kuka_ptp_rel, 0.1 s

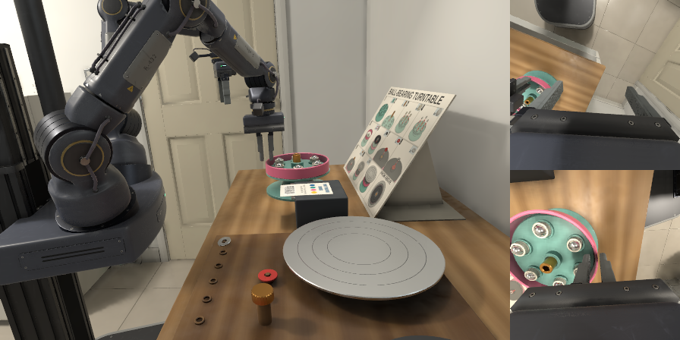R joints -27 49 6 83 -25 61 -28, 478 33 110, 0 0 -100, -96 27 0, 16. L joints -16 7 -13 98 -19 78 8, 402 264 266, 0 0 -100, 0 100 0, 110. Torso joints 466. Base. Camera 282 -843 329, 17 95 -28, 98 -20 -8

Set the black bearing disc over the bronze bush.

R: PTP_REL {A1 1.68, A2 -2.28, A3 -0.72, A4 2.12, A5 0.21, A6 -0.48, A7 0.08}
R: GRIP(55.7)
